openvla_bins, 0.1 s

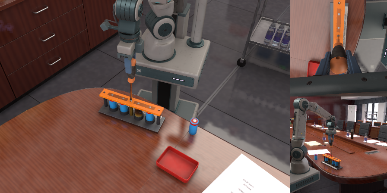R -51 -106 1027, -1 70 71, 30 -68 67, 31. Camera 1682, 0 -71 -71

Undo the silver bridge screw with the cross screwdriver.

128 127 129 128 95 96 50
